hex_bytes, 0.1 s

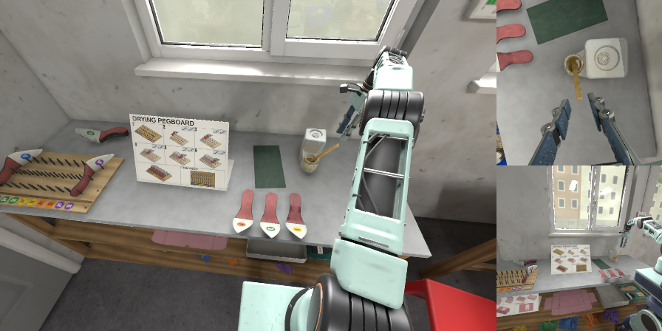R 385 530 644, -15 99 -1, 3 2 100, 36. Base. Head 6 49. Camera 757, 0 75 66, 100 0 0

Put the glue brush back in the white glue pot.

7F97F6896814801858BDB800800800800800
